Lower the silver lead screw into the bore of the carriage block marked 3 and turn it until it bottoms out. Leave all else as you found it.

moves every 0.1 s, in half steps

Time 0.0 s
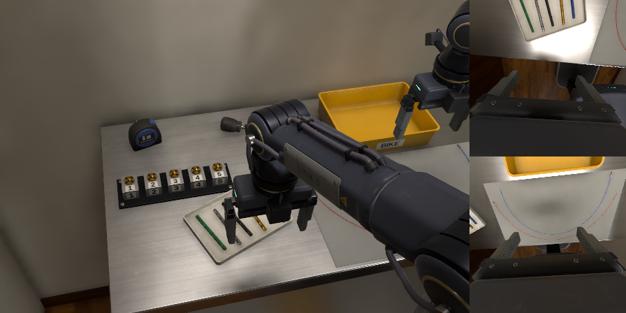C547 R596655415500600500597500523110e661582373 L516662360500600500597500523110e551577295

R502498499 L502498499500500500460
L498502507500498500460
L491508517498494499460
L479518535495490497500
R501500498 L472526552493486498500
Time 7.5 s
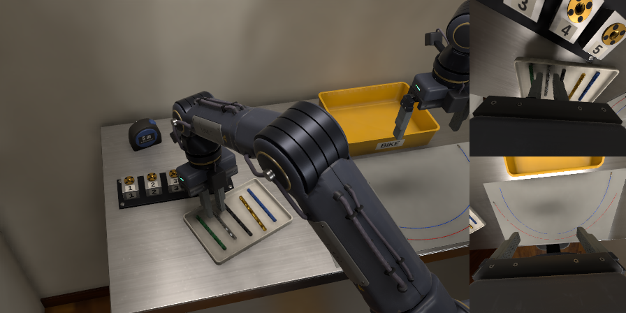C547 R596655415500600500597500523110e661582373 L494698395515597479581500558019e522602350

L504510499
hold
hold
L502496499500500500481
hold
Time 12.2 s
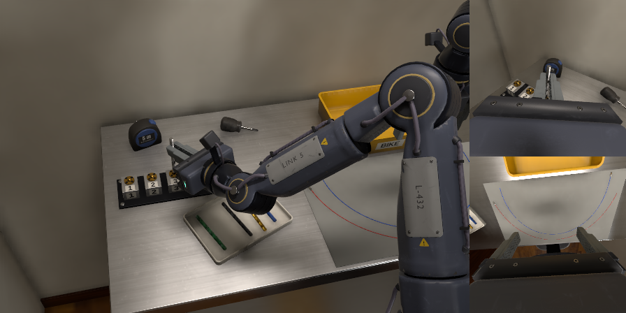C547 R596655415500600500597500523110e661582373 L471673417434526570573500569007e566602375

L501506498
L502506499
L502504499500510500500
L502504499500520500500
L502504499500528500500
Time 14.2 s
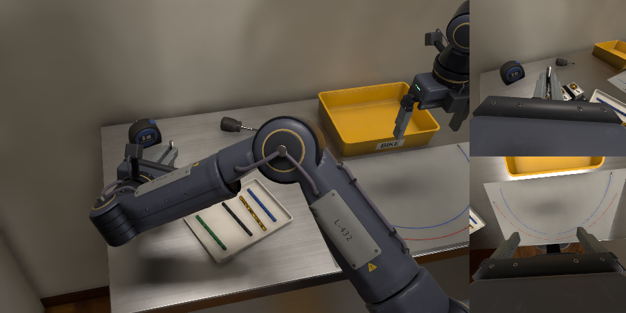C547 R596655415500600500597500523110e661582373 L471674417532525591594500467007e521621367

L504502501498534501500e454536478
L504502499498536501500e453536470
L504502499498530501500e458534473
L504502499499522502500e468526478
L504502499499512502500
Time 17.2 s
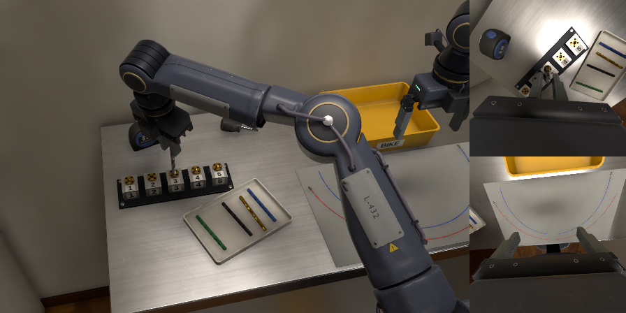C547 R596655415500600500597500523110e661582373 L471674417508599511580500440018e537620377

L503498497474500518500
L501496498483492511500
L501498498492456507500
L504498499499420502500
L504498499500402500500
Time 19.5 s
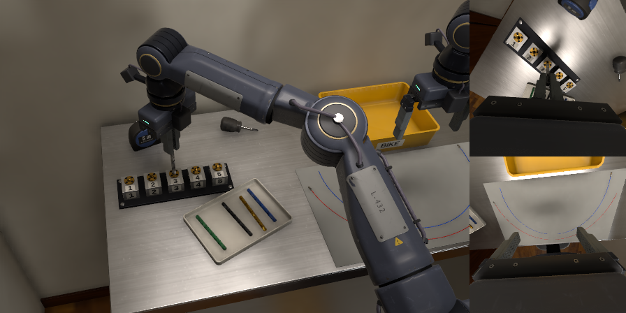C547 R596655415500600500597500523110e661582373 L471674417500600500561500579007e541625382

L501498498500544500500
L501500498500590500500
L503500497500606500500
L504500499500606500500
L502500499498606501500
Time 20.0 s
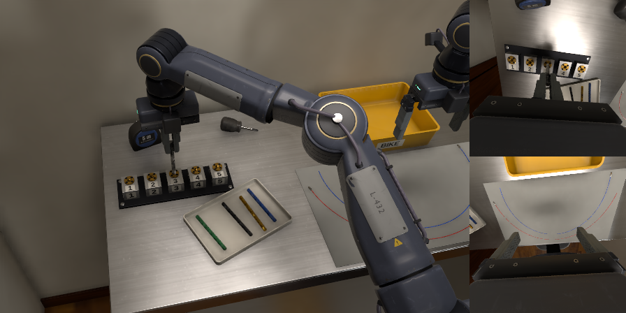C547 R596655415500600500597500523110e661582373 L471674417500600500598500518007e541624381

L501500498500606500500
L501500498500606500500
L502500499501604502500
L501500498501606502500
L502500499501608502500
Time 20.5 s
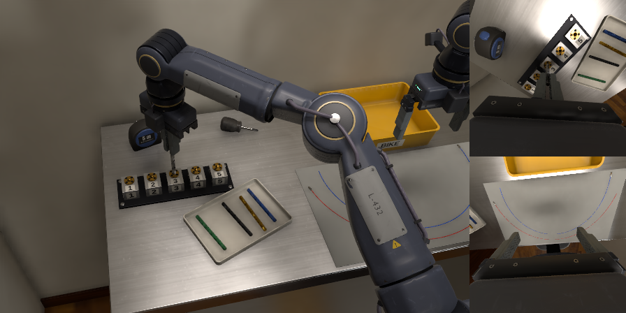C547 R596655415500600500597500523110e661582373 L471675417500600500568500427007e540622380

L501500498500606500500
L501500498501608502500
L501500498501606502500
L502500499501606502500
L502500499501604502500
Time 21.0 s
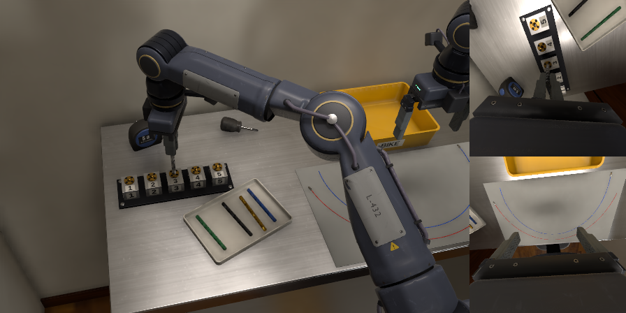C547 R596655415500600500597500523110e661582373 L471675417500600500475500403007e540620379

L502500499501608502500
L502500499500608500500
L502500499500606500500
L501500498502604501500
L502500499502608499500
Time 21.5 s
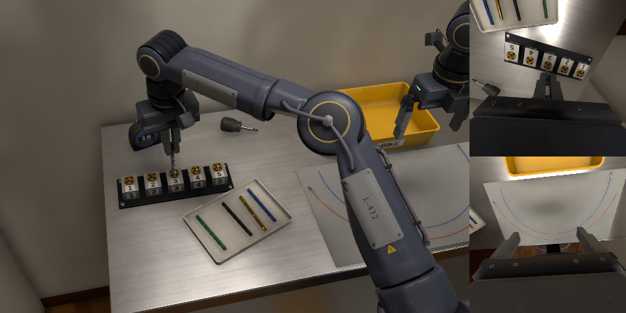C547 R596655415500600500597500523110e661582373 L471675417500600500405500469007e539617377

L502500499500608500500
L502500499500606500500
L502500499500604500500
L502500499500606500500
L502500499500608500500e499500496
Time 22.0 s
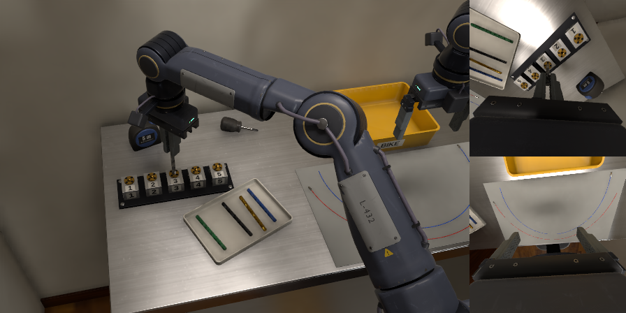C547 R596655415500600500597500523110e661582373 L471676417500600500423500564007e537615375

L502500499500608500500
L504500499500606500500
L504500499500606500500
L502500499500606500500
L502500499500600500500
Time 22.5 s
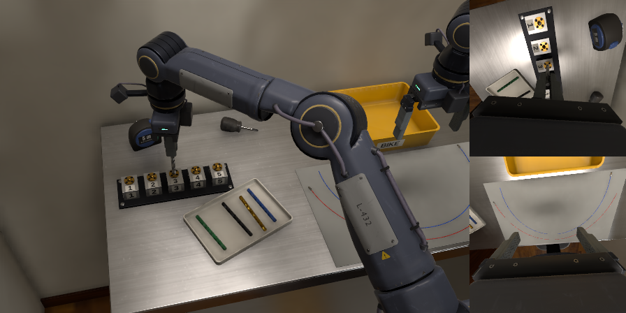C547 R596655415500600500597500523110e661582373 L471676417500600500514500599007e536614373

L501498498500560500500
L503498497500522500500
hold
hold
L502498499500500500500
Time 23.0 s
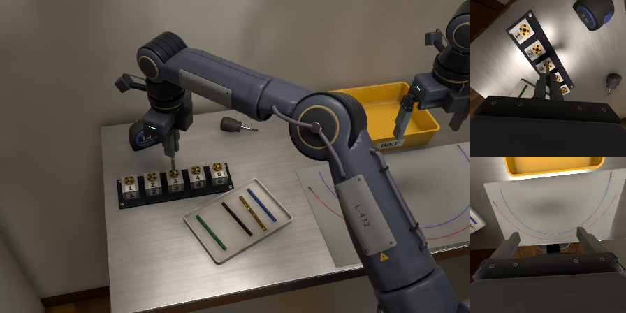C547 R596655415500600500597500523110e661582373 L471676417500600500540500592007e536613372

hold
L504498499500500500510
L504498499500500500508
hold
hold
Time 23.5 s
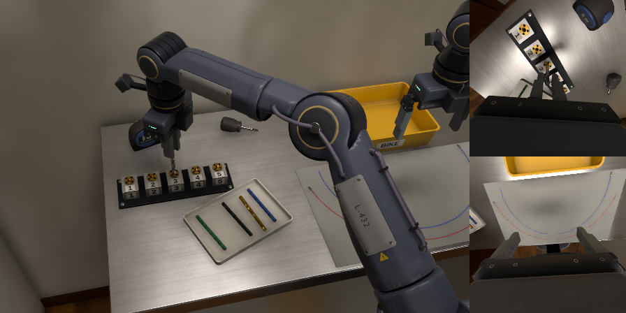C547 R596655415500600500597500523110e661582373 L471676417500600500540500592015e536613372

L501498498500476500500
L501498498500432500500
L501498498501402502500
L503498497501394502500
L504496499502392499500
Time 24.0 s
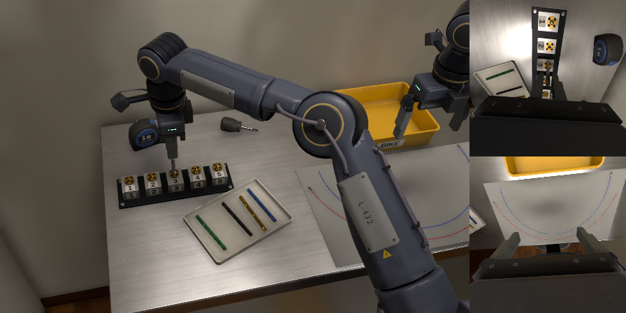C547 R596655415500600500597500523110e661582373 L471676417500600500468500595015e537614374

L502496499502394499500
L501498498500394500500
L504498499500396500500
L502498499500394500500
L501498498500392500500
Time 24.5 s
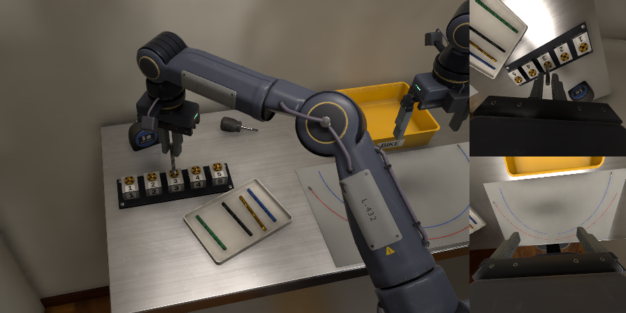C547 R596655415500600500597500523110e661582373 L471676417500600500403500523015e538617376

L501498498500394500500
L504498499501394502500
L504498499501392502500
L504498499500392500500
L501498498500394500500
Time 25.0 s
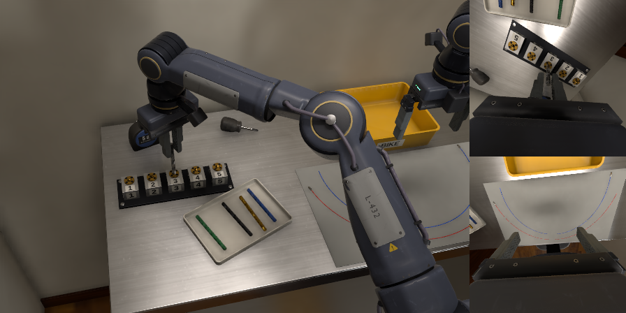C547 R596655415500600500597500523110e661582373 L471676417500600500428500430015e540619378

L501498498500394500500
L502496499502392499500
L502496499500394500500
L503498497500394500500
L503500497500394500500
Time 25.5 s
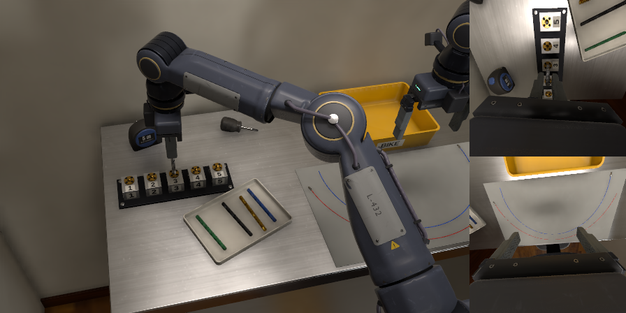C547 R596655415500600500597500523110e661582373 L471676417500600500522500402015e540621380

L501498498500394500500
L502498499500392500500
L504498499500392500500
L503498497500392500500
L503498497500394500500
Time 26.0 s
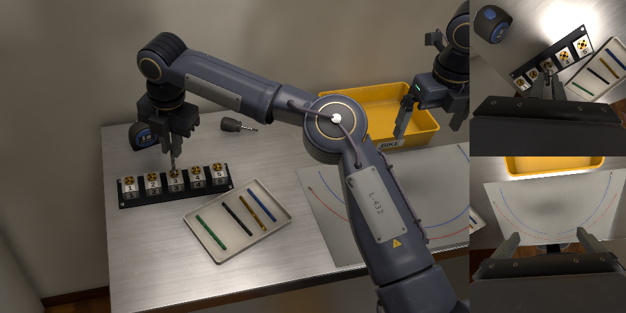C547 R596655415500600500597500523110e661582373 L471676417500600500594500467015e541624381

L502496499500396500500
L502496499500394500500
L501498498500392500500
L504500499500392500500
L503498497500392500500
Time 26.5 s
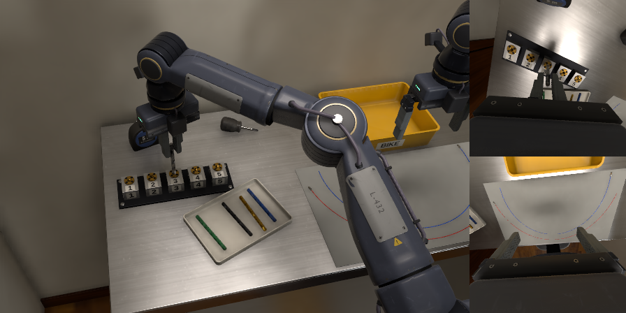C547 R596655415500600500597500523110e661582373 L471676417500600500578500563015e541626382

L502496499500418500500
L501496498500462500500
L501498498
hold
L504498499500500500485
hold
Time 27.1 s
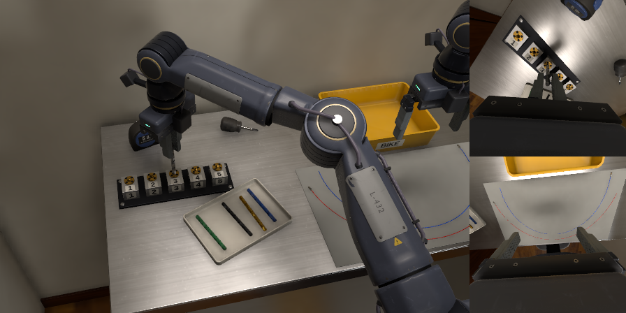C547 R596655415500600500597500523110e661582373 L471676417500600500558500581015e541626383

hold
hold
hold
hold
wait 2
L501498498502544501500
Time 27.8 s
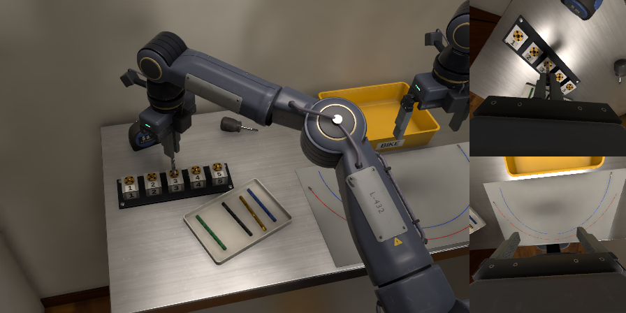C547 R596655415500600500597500523110e661582373 L471676417500600500561500579007e541626383

L501498498502590501500
L502498499500608500500
L502498499500606500500
L502498499501606502500
L502498499501606502500
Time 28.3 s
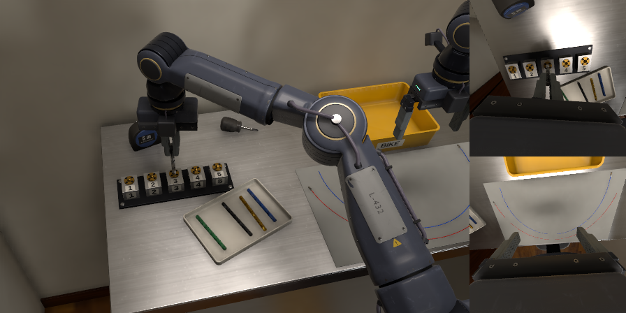C547 R596655415500600500597500523110e661582373 L471676417500600500600500492007e541625382

L502498499500608500500
L502498499500608500500
L502498499502606499500
L502498499500606500500
L504498499500608500500
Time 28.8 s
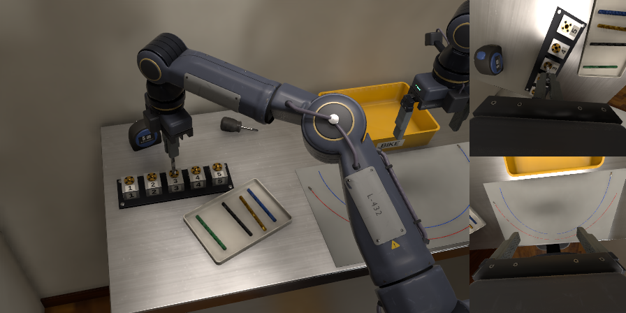C547 R596655415500600500597500523110e661582373 L471677417500600500546500411007e540622380

L504498499500606500500
L502498499500608500500
L501498498500606500500
L503498497500608500500
L504498499500608500500
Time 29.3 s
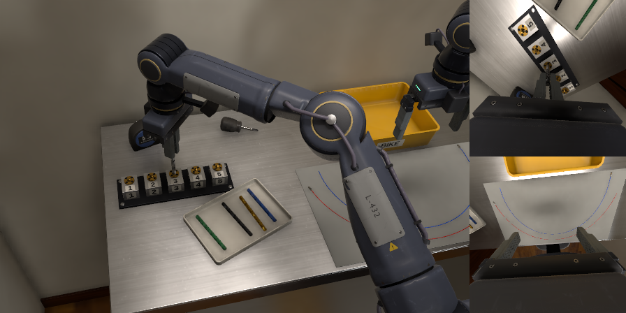C547 R596655415500600500597500523110e661582373 L471677417500600500448500415007e540620379

L504498499500606500500e498498499
L501498498500606500500
L501498498500606500500
L501498498500606500500
L501498498500606500500
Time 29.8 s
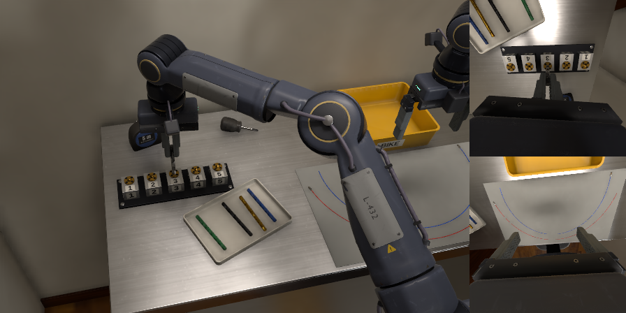C547 R596655415500600500597500523110e661582373 L471677417500600500400500499007e539618378

L501498498500606500500
L501498498500604500500
L501498498500608500500
L501498498500606500500
L502498499501606502500
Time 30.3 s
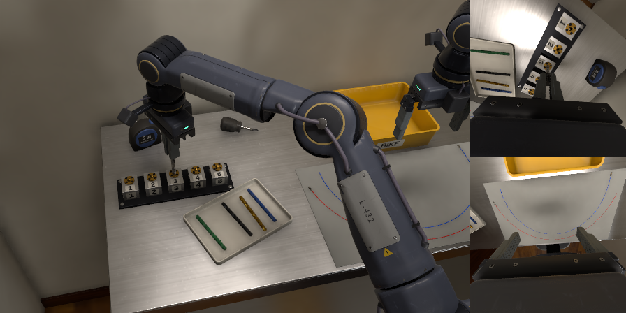C547 R596655415500600500597500523110e661582373 L471678417500600500445500584007e538615375

L502498499501606502500
L502498499500608500500
L502498499500608500500
L502498499501600502500
L501498498501562502500
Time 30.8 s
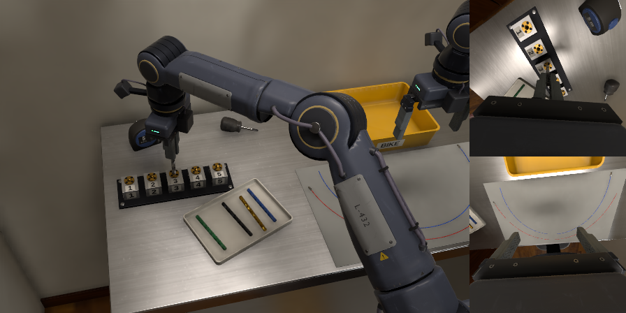C547 R596655415500600500597500523110e661582373 L471678417500600500537500593007e536613373

hold
hold
hold
L502498499500500500510
L502498499500500500509
hold
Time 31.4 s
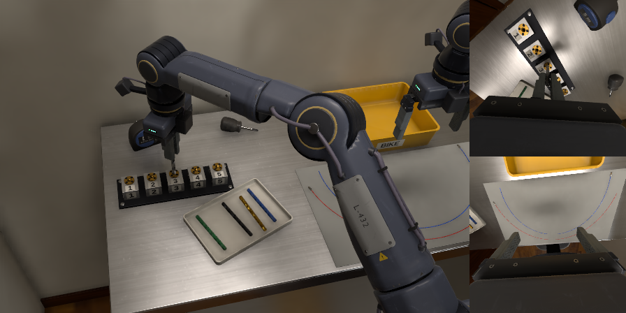C547 R596655415500600500597500523110e661582373 L471678417500600500540500592016e536613373

hold
L503496497501476502500
L503496497501434502500
L504498499500404500500
L502498499500394500500
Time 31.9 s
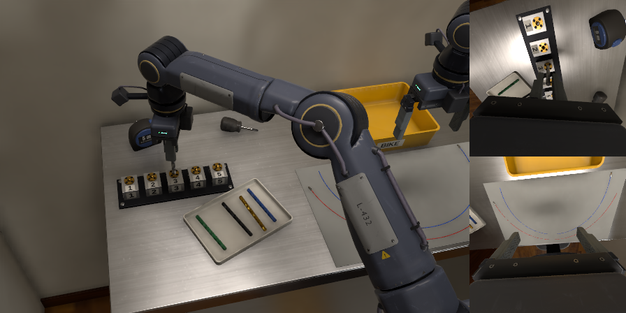C547 R596655415500600500597500523110e661582373 L471678417500600500498500600016e537614374

L502498499502394499500
L504498499502394499500
L504498499500394500500
L502498499500394500500
L501498498500394500500
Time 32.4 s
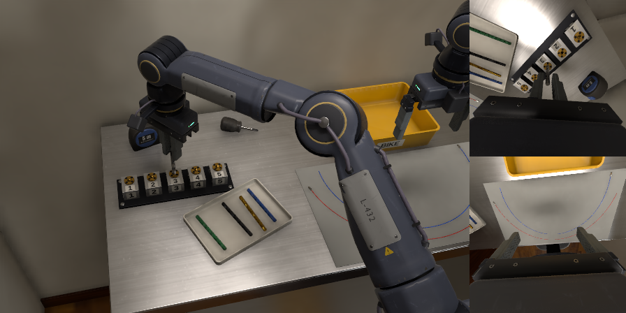C547 R596655415500600500597500523110e661582373 L471678417500600500414500551016e538617376

L501498498500394500500
L503498497500394500500
L503498497500396500500
L502498499501394502500
L502498499501394502500
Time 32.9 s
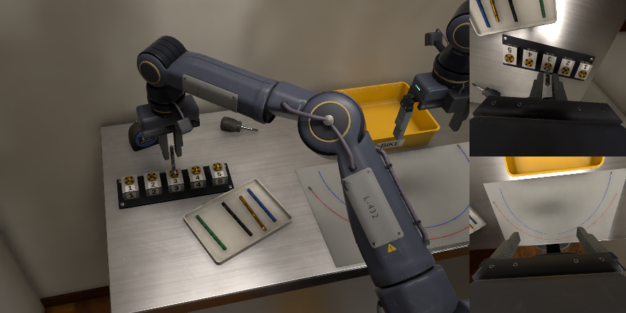C547 R596655415500600500597500523110e661582373 L471678417500600500411500455016e540619378

L504496499500392500500
L503496497500394500500
L501498498500394500500
L502498499500392500500
L502498499500394500500
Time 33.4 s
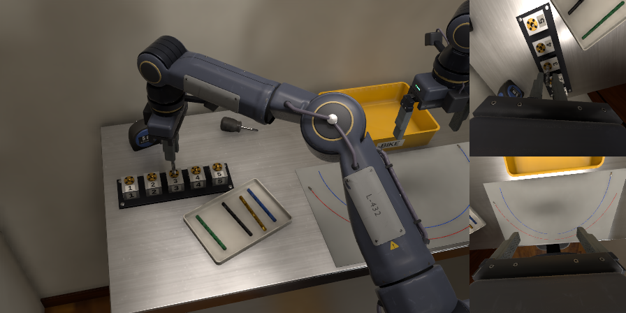C547 R596655415500600500597500523110e661582373 L471678417500600500491500400016e540622380

L503498497501392502500
L503498497501392502500
L504498499500392500500
L502498499502394499500
L501498498500392500500
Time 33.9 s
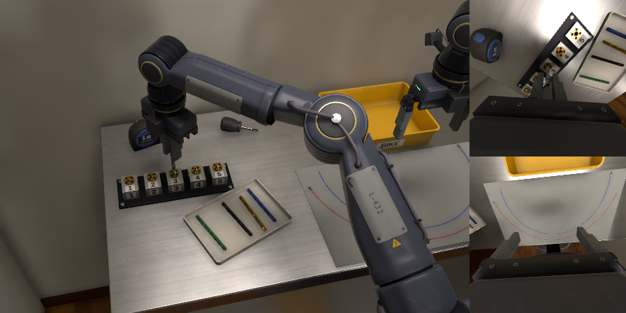C547 R596655415500600500597500523110e661582373 L471678417500600500580500440016e541624382

L501496498500392500500
L501498498500392500500
L504498499502394499500
L504498499500394500500
L504498499500394500500
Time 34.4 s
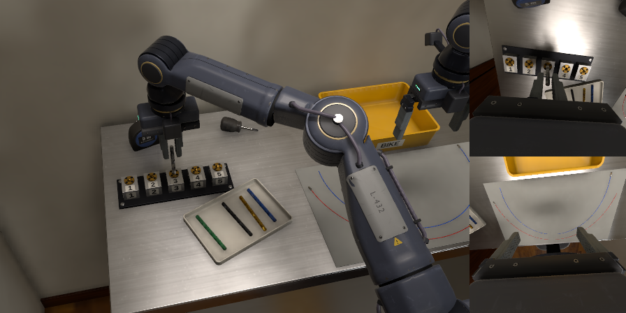C547 R596655415500600500597500523110e661582373 L471678417500600500593500536016e542626383

L501498498500394500500
L501498498502418499500
L501498498500458500500
hold
hold
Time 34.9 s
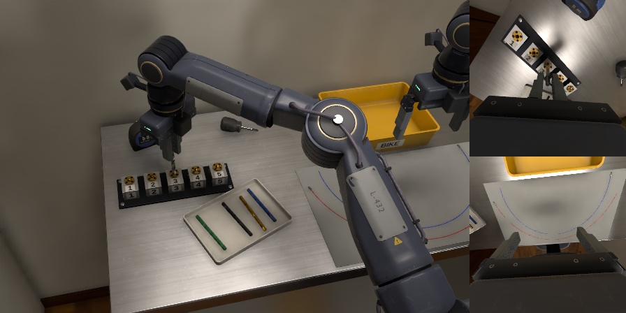C547 R596655415500600500597500523110e661582373 L471678417500600500558500581016e542627383

L504498499500502500485
hold
hold
hold
hold
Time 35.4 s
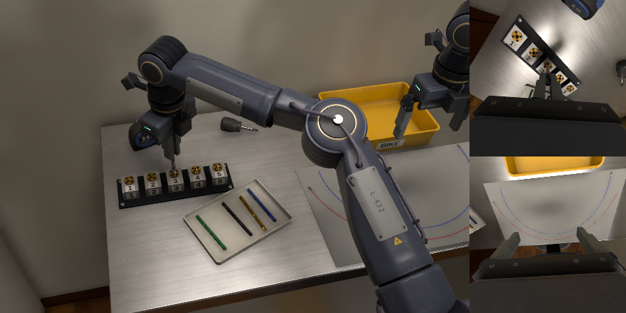C547 R596655415500600500597500523110e661582373 L471678417500600500559500581007e542627383

hold
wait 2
L501498498500544500500
L501498498500590500500
L501498498500606500500
L502498499501606502500
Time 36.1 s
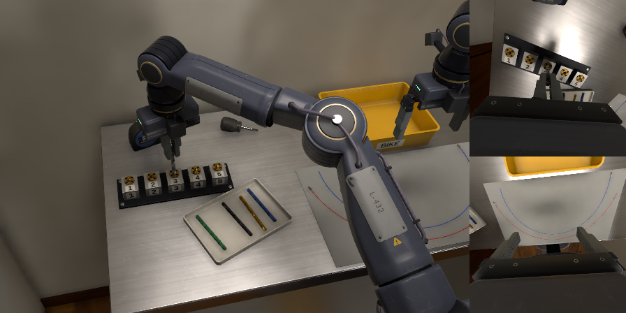C547 R596655415500600500597500523110e661582373 L471678417500600500592500540007e541626383

L502498499501606502500
L502498499500608500500
L502498499500608500500
L502498499500608500500e499500498
L502498499500608500500
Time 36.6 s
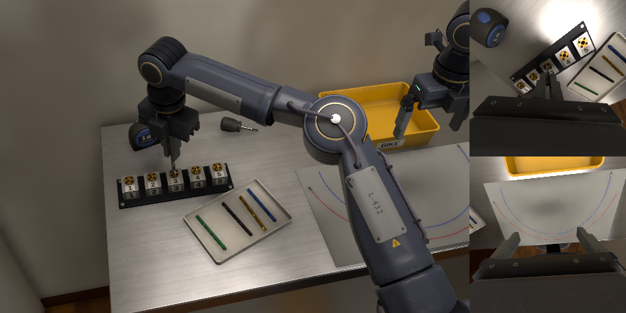C547 R596655415500600500597500523110e661582373 L471678417500600500588500453007e541624382

L502498499500608500500
L501498498500606500500
L501498498500608500500
L502498499500608500500
L504498499500606500500
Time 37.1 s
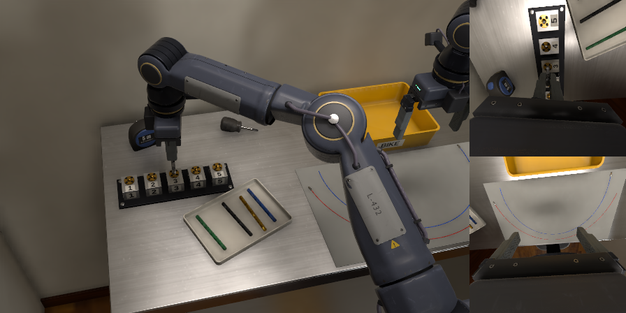C547 R596655415500600500597500523110e661582373 L471679417500600500496500400007e541622381

L504498499500608500500
L502498499500608500500
L501498498500606500500
L501498498500606500500
L501498498500608500500
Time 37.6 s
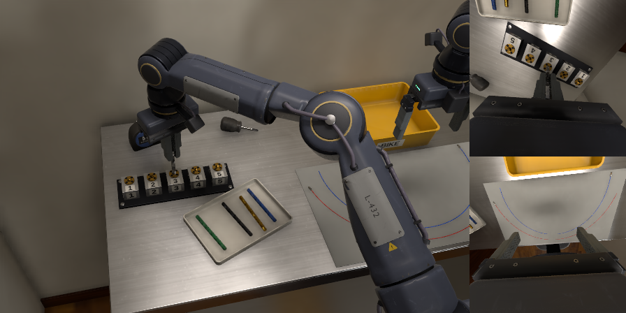C547 R596655415500600500597500523110e661582373 L471679417500600500413500451007e540620379

L501498498500604500500
L502498499500606500500
L502498499500606500500
L501498498500608500500
L501498498500606500500
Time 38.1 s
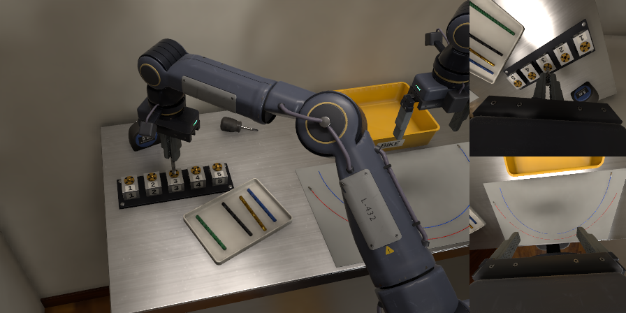C547 R596655415500600500597500523110e661582373 L471679417500600500412500547007e538617377

L501498498500608500500
L501498498501604502500
L502498499501606502500
L502498499500608500500
L502498499500608500500
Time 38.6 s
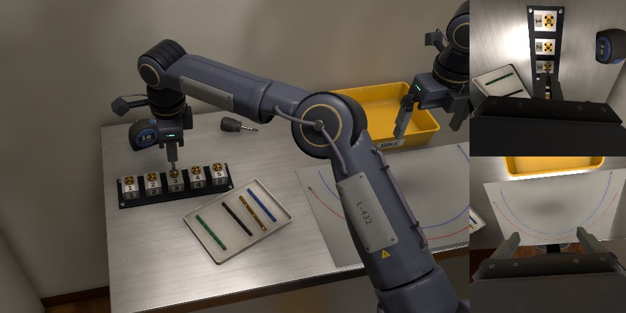C547 R596655415500600500597500523110e661582373 L471680417500600500493500600007e537615374

L502500499501600502500
L504500499501560502500
L504500499500522500500
hold
hold
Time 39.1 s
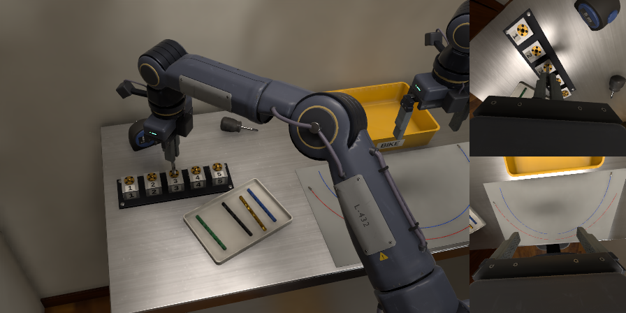C547 R596655415500600500597500523110e661582373 L471680417499600500541500591007e536613373

L503500497500498500514
hold
hold
hold
hold
L502496499500500500500
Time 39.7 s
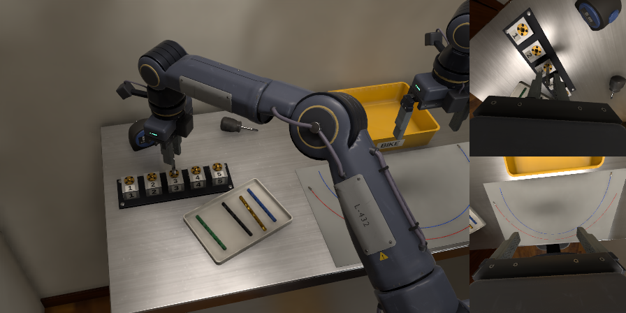C547 R596655415500600500597500523110e661582373 L471680417500600500540500592021e536613373

L502494499500500500525
L501482498
L503464497
L510444493
L517432489
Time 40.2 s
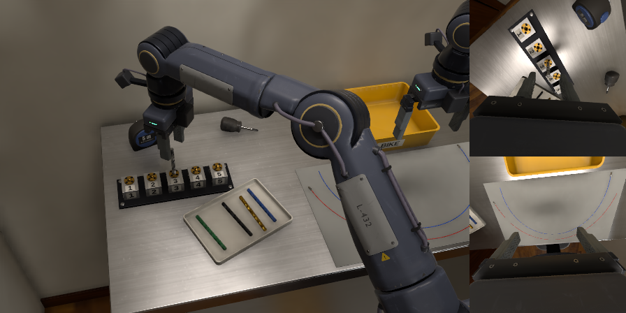C547 R596655415500600500597500523110e661582373 L472671416500600500540500592046e536611372

L531434478
L543446470
L538460472
L526474482
L514486490
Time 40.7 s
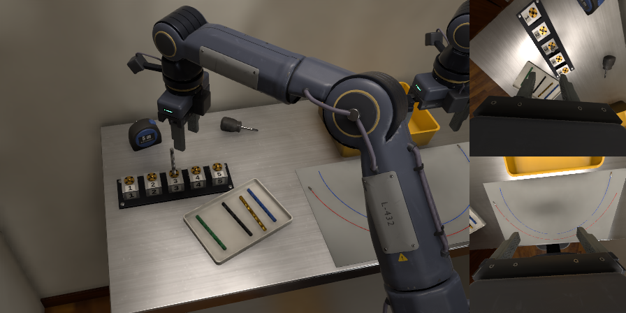C547 R596655415500600500597500523110e661582373 L480660411500600500540500592046e545599366

hold
L503498497
hold
hold
hold
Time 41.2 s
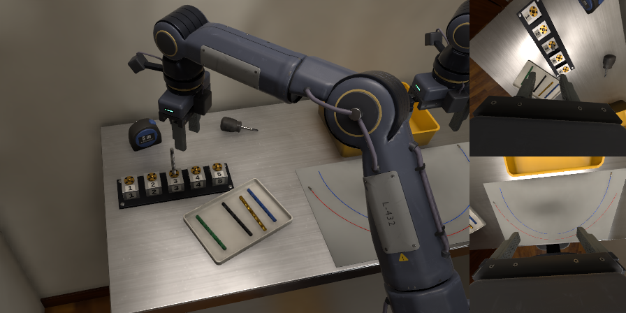C547 R596655415500600500597500523110e661582373 L481660411500600500540500592046e545599366

hold
hold
hold
hold
hold
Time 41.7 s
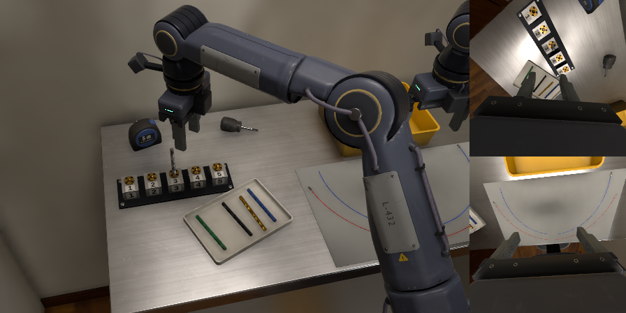C547 R596655415500600500597500523110e661582373 L480660411500600500540500592046e545599366

done
